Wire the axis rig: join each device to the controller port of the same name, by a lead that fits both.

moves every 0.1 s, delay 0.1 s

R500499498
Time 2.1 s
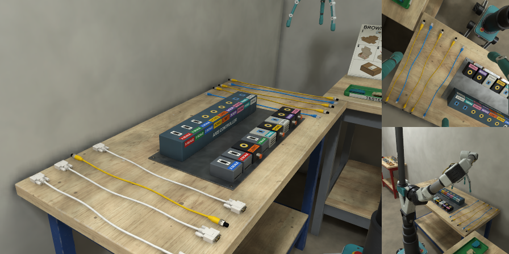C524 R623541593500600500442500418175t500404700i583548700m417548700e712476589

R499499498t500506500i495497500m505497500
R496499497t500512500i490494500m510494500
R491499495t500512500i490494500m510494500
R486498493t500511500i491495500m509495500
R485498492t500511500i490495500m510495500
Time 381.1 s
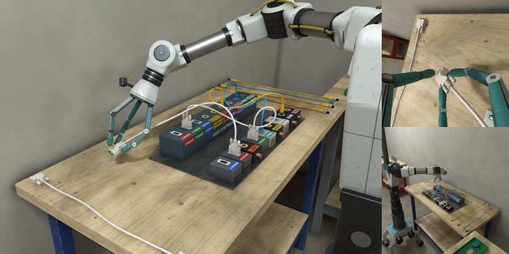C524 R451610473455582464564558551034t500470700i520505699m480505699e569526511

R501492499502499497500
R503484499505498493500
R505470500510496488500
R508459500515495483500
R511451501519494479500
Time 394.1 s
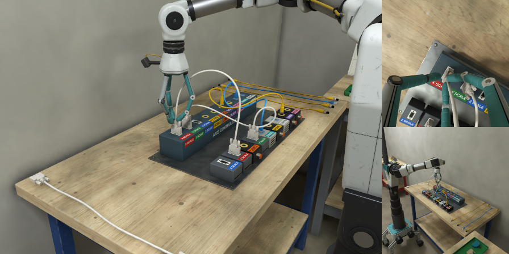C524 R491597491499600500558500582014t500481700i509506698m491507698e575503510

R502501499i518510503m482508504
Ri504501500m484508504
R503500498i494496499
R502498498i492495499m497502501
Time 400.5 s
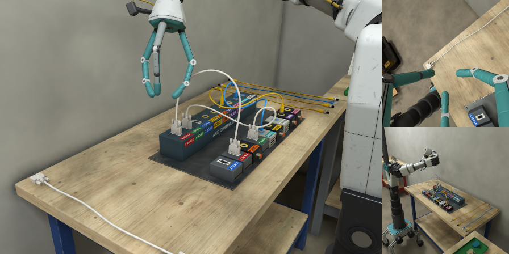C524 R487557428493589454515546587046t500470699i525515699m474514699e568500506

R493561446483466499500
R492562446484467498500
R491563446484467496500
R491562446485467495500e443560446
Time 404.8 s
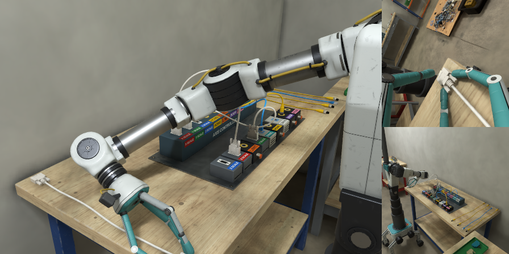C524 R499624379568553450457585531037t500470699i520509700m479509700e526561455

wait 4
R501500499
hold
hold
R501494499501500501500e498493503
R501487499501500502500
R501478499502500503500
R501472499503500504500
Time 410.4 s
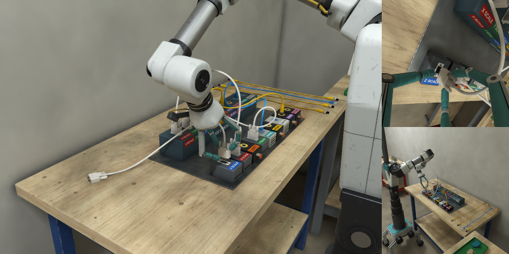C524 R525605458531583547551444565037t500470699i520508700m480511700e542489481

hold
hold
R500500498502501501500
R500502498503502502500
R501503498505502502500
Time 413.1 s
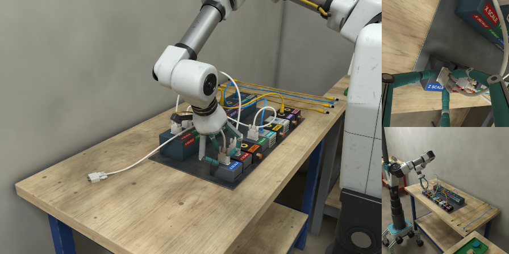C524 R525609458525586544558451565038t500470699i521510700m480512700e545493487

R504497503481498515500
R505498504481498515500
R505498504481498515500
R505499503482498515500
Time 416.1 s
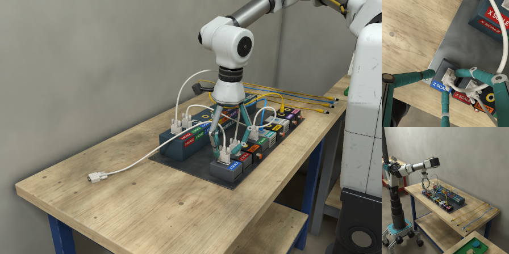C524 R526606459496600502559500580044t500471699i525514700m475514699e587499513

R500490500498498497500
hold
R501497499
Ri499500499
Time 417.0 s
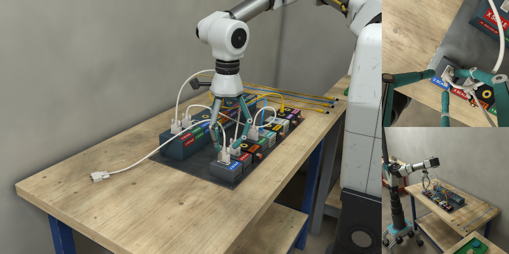C524 R526603459500600500557500582043t500471699i524514699m475514699e589498513

Rt500511500i491495500m510494500
Rt500511500i491495500m510494500
Rt500511500i491495500m510494500
Rt500504499i495497499m505497499
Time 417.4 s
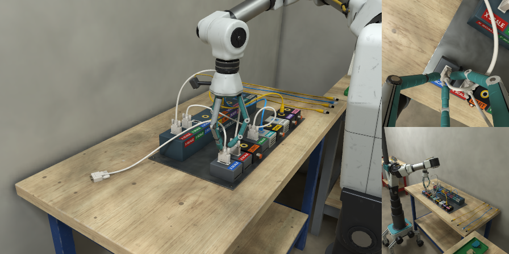C524 R526602460500600500557500582019t500485699i514508699m487508699e589498513

Rt500516494i479488492m521488491
Rt500502501i498499501m502499501
Rt500505499i492497498m510495497
Rt500517493i475488488m526487487
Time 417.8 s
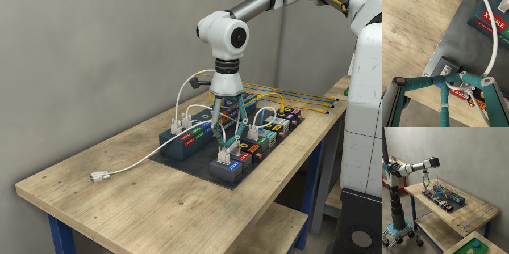C524 R526602461500600500557500582003t500493698i508503698m492503699e589498513

Rt500497501i500502501m500502500
Ri502503502m499503501
Rt500495503
Rt500498501i501503501m500502501
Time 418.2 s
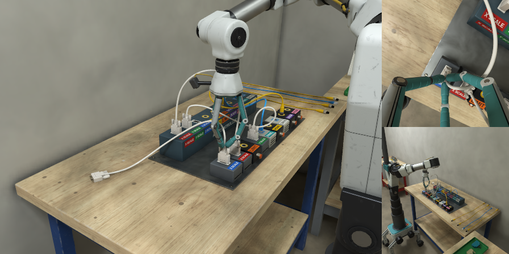C524 R526602460500600500557500582006t500491699i508504699m491505699e589498513

Ri500502501
Rt500501500
R500500498i499499500m501500500
R500501497
R500503496m501499500e500499500
R500504496i499499499
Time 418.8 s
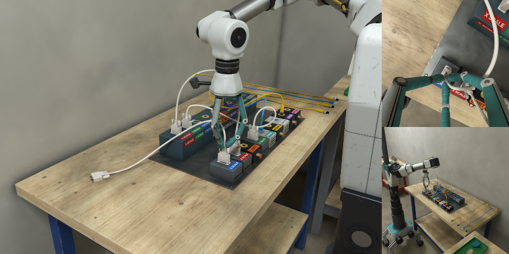C524 R526602460500600500557500582007t500491700i509506700m491506700e589498513

R500506496
R501508496
R501510497m501499500
R500513498
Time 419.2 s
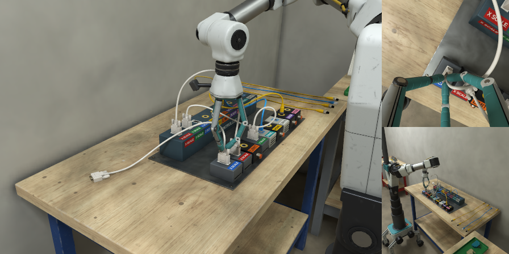C524 R526604460500600500558500582006t500491700i508505699m492505699e588498513

R500514499
R500515499
hold
Ri499500502m500499503
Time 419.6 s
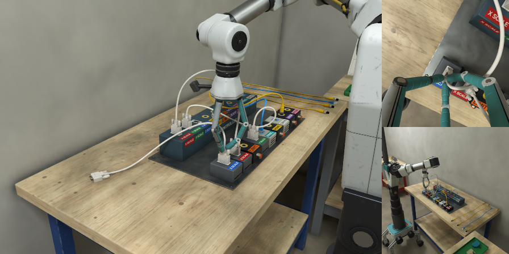C524 R526604460500600501558500582006t500491700i508505698m492505698e587498513

Ri499500503
hold
Rm500499504
R500515498
R500514498t500496500i503502504m497501504
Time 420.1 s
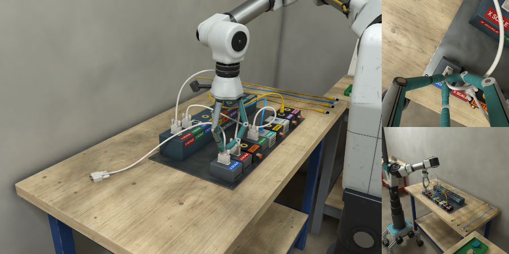C524 R526604460500600501557499582006t500491700i508505698m492505698e587498513

R500511499t500490500i509506504m491504504
R500508499t500488500i515509504m485507504
R501505499i517509504m483508504
R501502500i519509504m481508505
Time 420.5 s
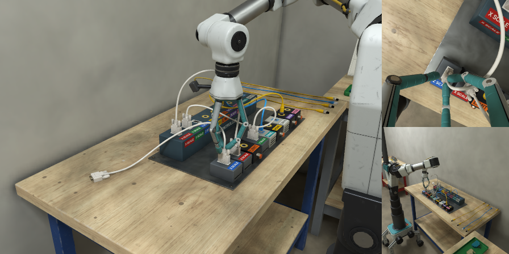C524 R526604459500600501557500582014t500481700i508506698m491507698e587498513

R502502500i520509504m481507505
R502502500i517508503m482507504
Rm484508503
R503500499i501501499m485508503
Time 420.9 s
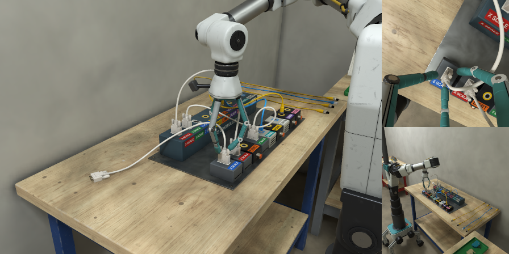C524 R525604460500600500557500582039t500478700i529516702m480510700e588498513

R501492498i496498499m501500500
R501485498i491496498m510496498
R500482497i491496499m511496498
R500484498i493497498m506497498
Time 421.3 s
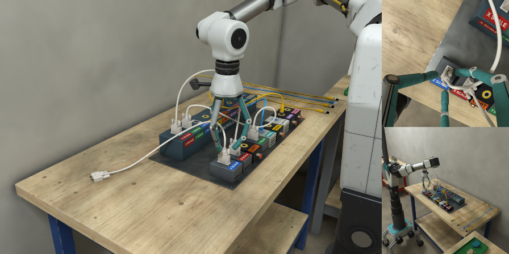C524 R526602460500600500557500582038t500478700i523513700m477513701e589498513

R500489498i495498499
hold
R501497498
hold
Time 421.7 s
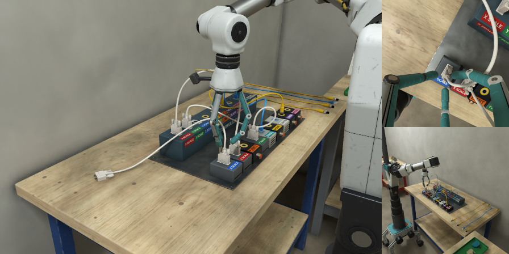C524 R526599459500600500557500582030t500478700i517510699m480511699e590497513

Ri501500500
Ri501501500
Rt500498499i503502500m499501500
Rt500492500i509506501m494504500
Rt500487500i515509501m489507500
Rt500484500i520512500m486508500
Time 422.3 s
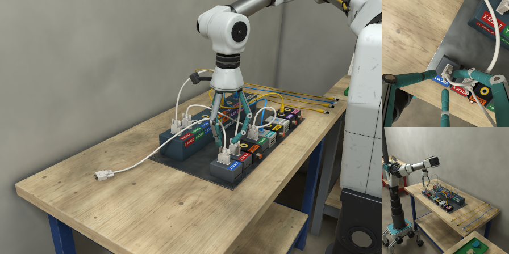C524 R526599459500600500557500582037t500474699i521512699m478512699e590496513

Rt500484500i522513499m486508500
Rt500490500i518510498
Ri511506499m495503500
Ri499500500
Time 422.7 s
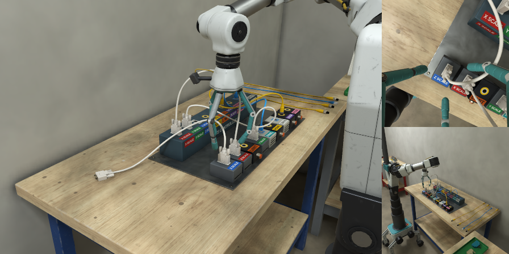C524 R526599459500600500557500582085t500454700i548528698m461522699e590496513

R500498499i494497501
R500496499i492496501
R500492499i494497501
R500484498i496498500e507492499
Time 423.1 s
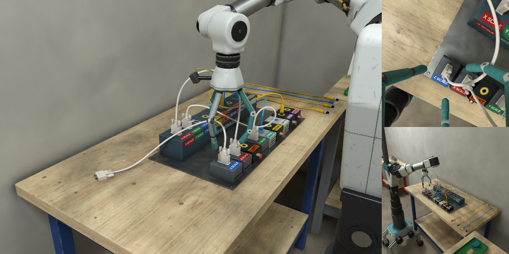C524 R526598459500600500557500582082t500454700i543525699m460523699e590496513

R500476498500498500500
R501471498500493500500
R502471498500486500500
R503473498500477500500
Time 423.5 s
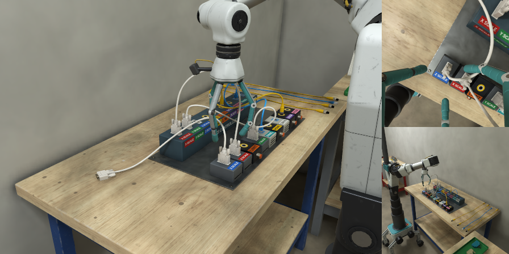C524 R526592459500600500554500584080t500454700i540523699m460523699e592493512

R503476497499471500500
R503477497499467500500e513499502
R503477497499465500500e513498502
R503478499499465500500
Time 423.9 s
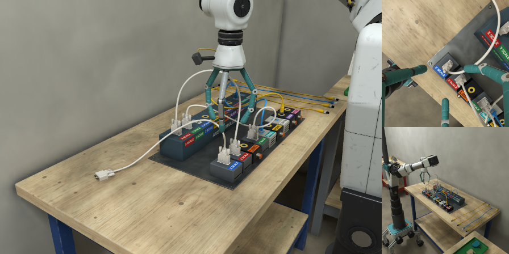C524 R527584459500600499527501596080t500454700i540523699m460523699e595492512

R504478498499464500500
R504478499500464500500
R504478499500464500500
R503478499500465500500e509500501
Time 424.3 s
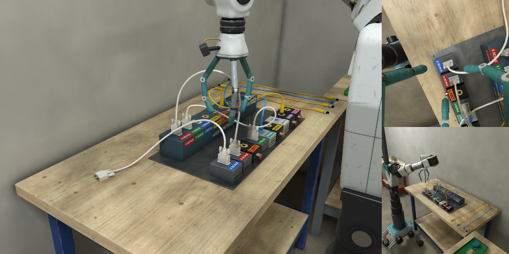C524 R528578459500600498488502599080t500454700i540523699m460523699e598492513

R503478499499465500500e508499500
R503478500499465499500
R503477500499464499500
R502476501500465499500
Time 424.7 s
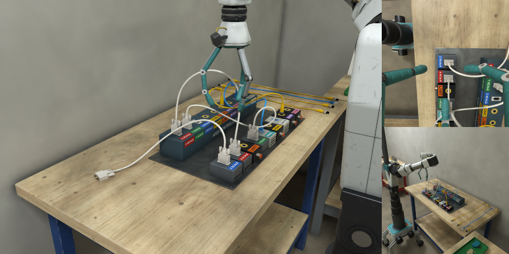C524 R529571459501600498452503588080t500454700i540523699m460523699e599491513

R502474500500468499500
R502466500500475500500e506493497
R501459499500484500500e507488496
R501457499
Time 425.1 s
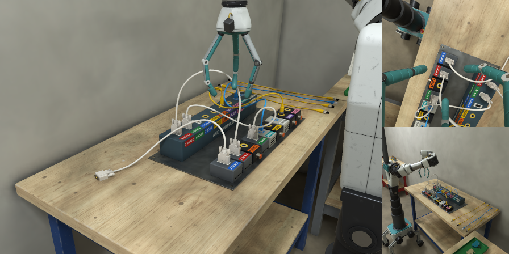C524 R530563460502600498427503568080t500454700i540523699m460523699e600491513

R501461498
R500473498
hold
hold
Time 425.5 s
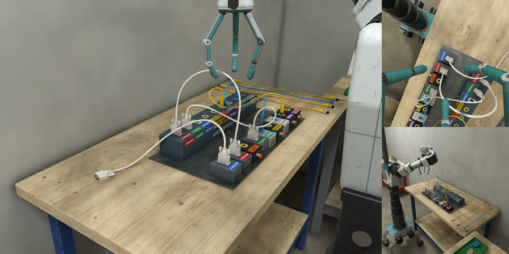C524 R530552460502600498424503564080t500454700i540523699m460523699e601486511

hold
hold
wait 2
B500499500
B500491500
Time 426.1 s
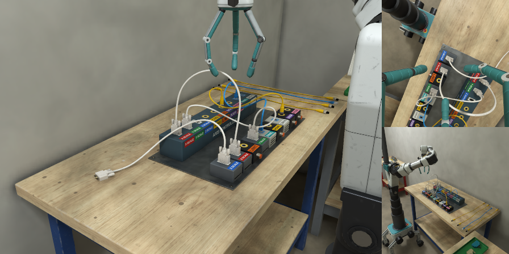C524 R530551460502600498424503565080t500454700i540523699m460523699e601486511

R501499498500499500500 B499476501
B499462501
R506500506 B499456501
B499460501
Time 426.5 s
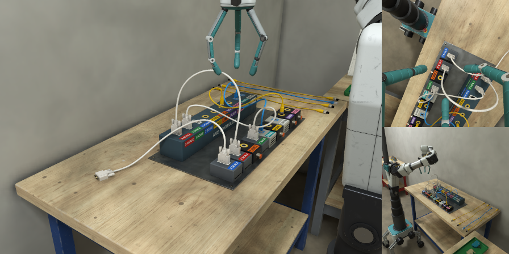C524 R533550464503600499423503564080t500454700i540523699m460523699e607486518

B499474501
hold
hold
hold
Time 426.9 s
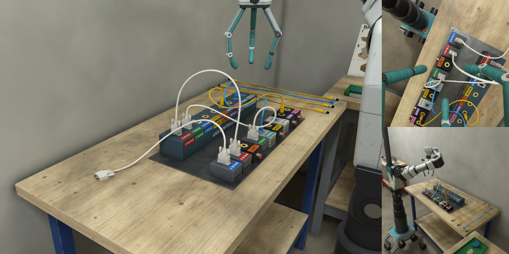C524 R544551480501600496423503564080t500454700i540523699m460523699e613486527

hold
hold
hold
R495500504499504499500t500502500i499499500m501499500 B500500500
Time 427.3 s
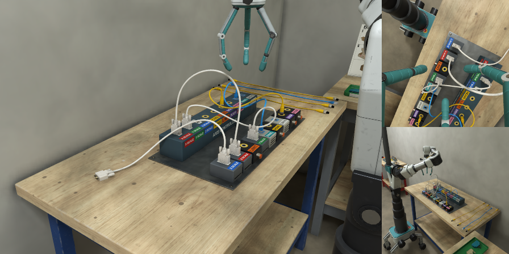C524 R539551473503600499423503563080t500454700i540523699m460523699e610485525

R480499500497508498500t500507500i494496500m506496500
R456498495495515495500t500512500i490494500m510494500
R436498493493522493500t500512500i490494500m510494500e448497488
R424499495491527492500t500502500i498499500m502499500e440500484
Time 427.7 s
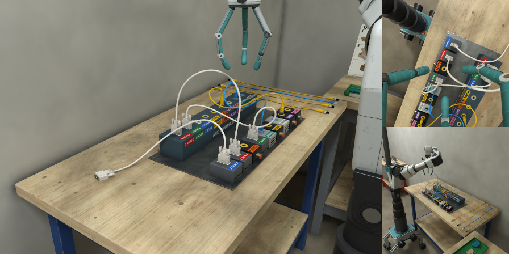C524 R536551474504600495427506569066t500461700i534520699m466519700e606485525

R418499497489530492500t500512498i485492497m515492497e439504482
R416499497488531493500t500503500i498499500m502499500e440510481
R416499498487532494500t500502500i498499500m502499500e441513479
R416499498487532496500i503502502
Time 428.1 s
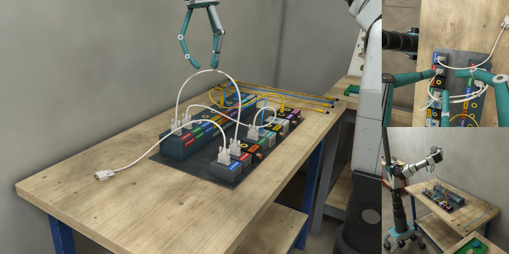C524 R511550472511598482452521585040t500473699i523513698m478513698e586485519

R417501499487533497500
R424510499486533498500
R433522500486533500500m499500501
R447541500486533501500
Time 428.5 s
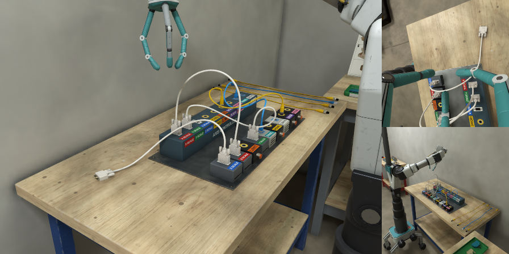C524 R485551471507593465485536592046t500470699i526515700m475515699e569491512

R459558501486533502500
R469572501486534503500e512551523
R474578501485534505500e520552526
R477581500486534506500
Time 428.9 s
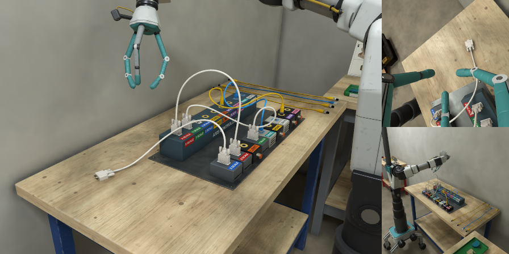C524 R470563471494588453513548587047t500470699i526515700m474515700e565505514

R479580499486533507500
R482578497488532508500
R484574495489530508500
R488567493491528508500
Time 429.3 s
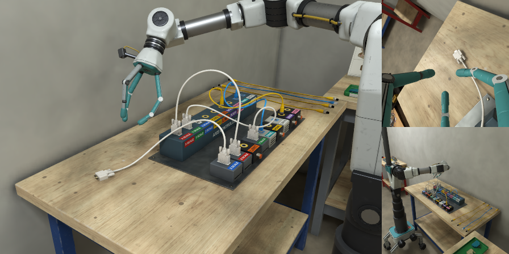C524 R460591471467578446541563566047t500470699i526515700m474515700e572521521

R491560492492525508500
R493548492494520507500e513533503
R496535493496515506500
R497520495
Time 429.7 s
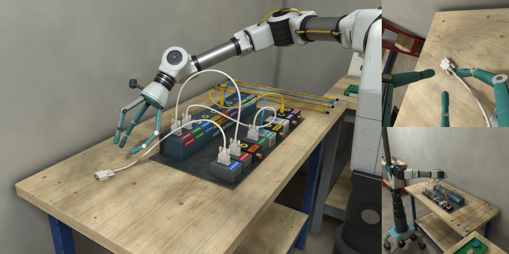C524 R455610469447569451551572547047t500470699i526515700m474515700e578535524

hold
hold
hold
hold
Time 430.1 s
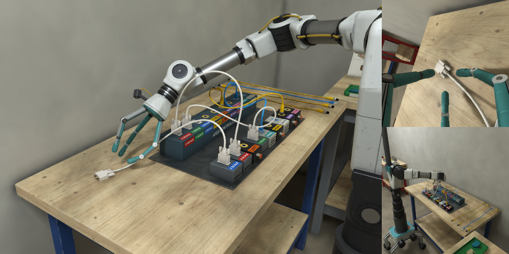C524 R454615469441567454552575541047t500470699i526515700m474515700e579538524

hold
hold
hold
R500498498
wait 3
R496500494500500499500
R490502490501501498500
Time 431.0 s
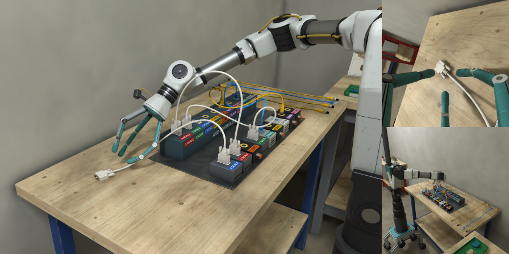C524 R454615468441567454552575541047t500470699i526515700m474515700e579538524

R483505484502501497500
R477508481503501497500
R477511481
R479513482502500498500
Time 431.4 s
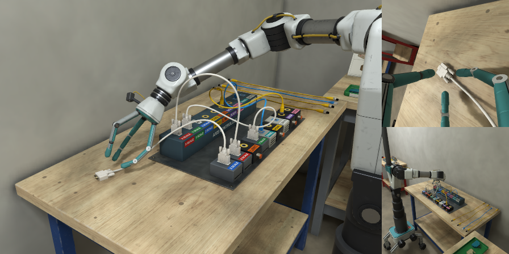C524 R449617464443569455555572542047t500470699i526515700m474515700e573537521

R485514487
R490513491
R495511495
R499508497
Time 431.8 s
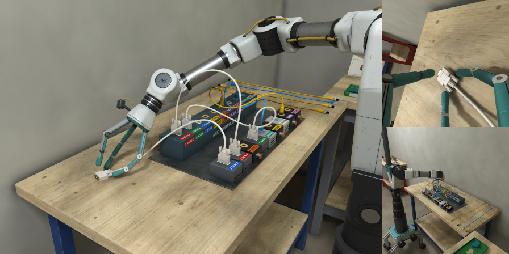C524 R444622461444570456556571543047t500470699i526515700m474515700e566539516

R500504498
hold
R500502498i501501500
Rm501502500
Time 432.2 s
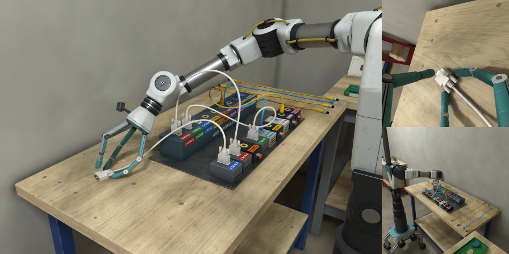C524 R444623461444570456556571543046t500470699i525514700m474513700e565540515

Ri501502500
hold
Ri501503500m500503500
R501499498m500504500
R501497498
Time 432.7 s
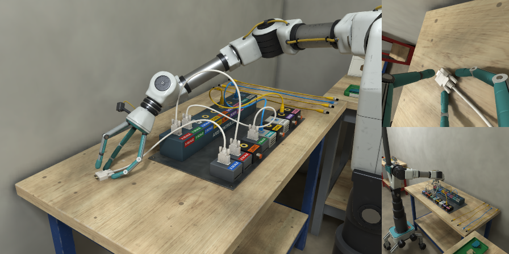C524 R444623460444570456556571543045t500470699i525513699m474513699e565541515

Ri501503501m500504500
Ri501503501
R500500499m499503500
R500502499
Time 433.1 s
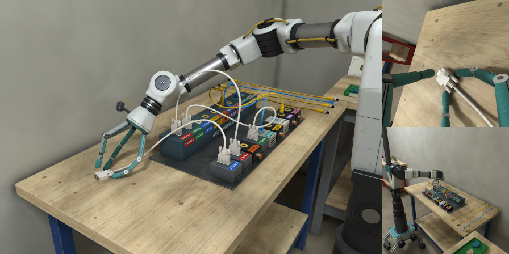C524 R444623460444570456556571543047t500470699i526515699m475516699e565540515

R500503499
Rm500501501
Ri501502501
hold
hold
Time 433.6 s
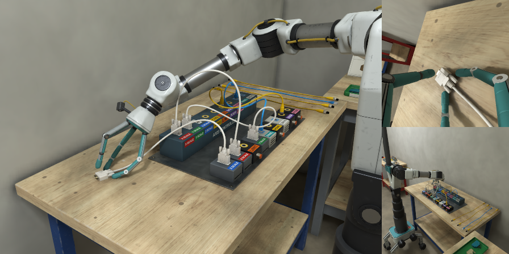C524 R444623461444570456556571543046t500470699i525514699m474514699e565541515

Ri486492500m514493500
Ri482490497m516492499
Ri488493498m510494500
Ri489498498m510499499
Ri490501498
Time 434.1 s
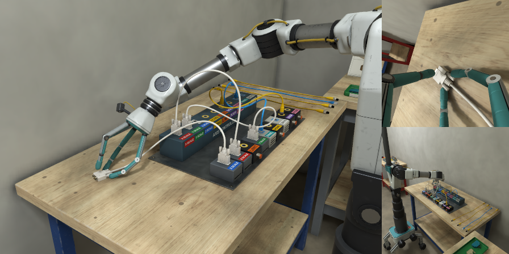C524 R444624460444570456556571543035t500470699i519507700m480508701e565541515

hold
Ri490499498
hold
hold
